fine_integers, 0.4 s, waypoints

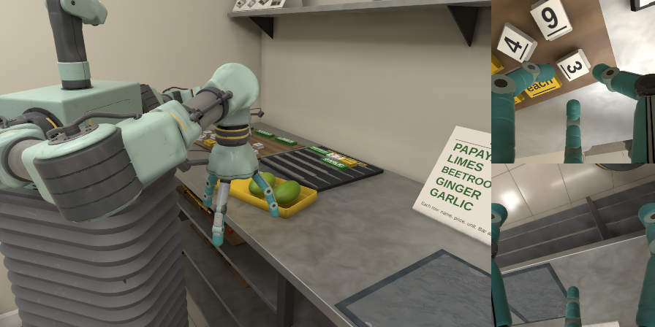R 440 -109 188, 0 0 -100, 0 100 0, 142, tips 0 -82 147, 71 41 147, -71 41 147. L 197 682 77, 0 0 -100, 86 -51 0, 48, tips 0 33 146, 27 -16 146, -28 -16 146. Base. Camera 638 -671 523, -27 89 -36, 96 29 0
43995,-10936,18815,-27,-31389,-3,14210,0,-8184,14667,7071,4081,14673,-7070,4080,14674,19731,68245,7748,-27292,-15489,52,4820,0,3258,14628,2747,-1571,14622,-2797,-1571,14594,0,0,0

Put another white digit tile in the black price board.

43969,-10957,18823,-24,-31383,-4,14210,0,-8180,14669,7068,4079,14675,-7068,4078,14675,19642,68180,6138,-27307,-15478,-108,5230,0,3412,14696,2973,-1703,14715,-2963,-1685,14687,-3,-6,6
